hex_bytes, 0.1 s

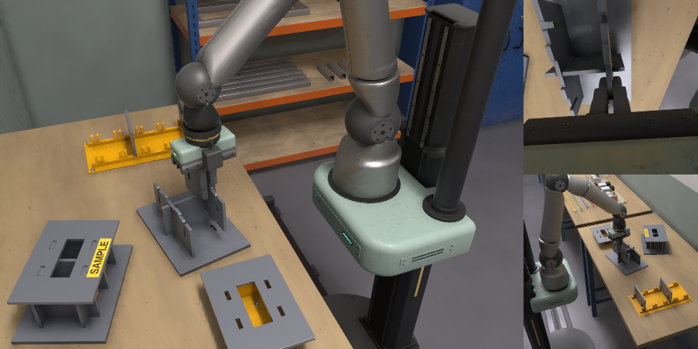R -106 602 781, 0 100 0, 85 0 53, 6. Base. Camera 696, 0 59 81, 100 0 0

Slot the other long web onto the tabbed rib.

7FE7FD853800800800FFF800800800
